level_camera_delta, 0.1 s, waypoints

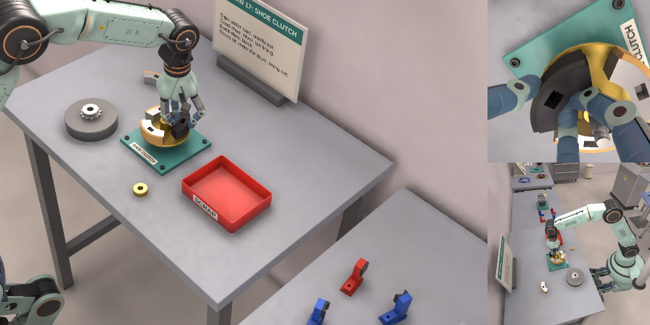R -89 1068 1185, -1 100 0, -97 -1 24, 13, tips 0 -34 145, 4 2 147, -5 2 146. Base. Camera 1155, 5 71 70, 100 -6 0

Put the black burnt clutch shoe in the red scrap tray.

R500467500500500499534t500540478i457476445m542476446 B499500500
